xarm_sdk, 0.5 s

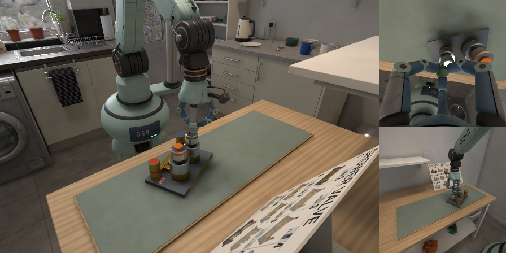R 422 61 139, 1 1 -100, -12 -99 -1, 19, tips 0 -17 131, 15 8 132, -16 9 132. Base. Camera 901 -203 469, -77 39 -51, 46 89 -2
arm.set_servo_cartesian([421.7, 61.2, 139.1, -179.5, -0.3, -6.9])
arm.set_gripper_position(115)
arm.move_thumb(0.0, -17.2, 131.5)
arm.move_index(15.2, 8.2, 131.7)
arm.move_middle(-16.0, 8.8, 131.7)
base.move(0.0, 0.0, 0.0)

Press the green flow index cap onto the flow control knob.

arm.set_servo_cartesian([419.4, 47.4, 136.8, -180.0, -0.2, -6.9])
arm.set_gripper_position(26)
arm.move_thumb(0.0, -14.2, 130.5)
arm.move_index(8.9, 4.8, 128.0)
arm.move_middle(-9.1, 4.8, 127.7)
base.move(0.1, 0.1, 0.0)
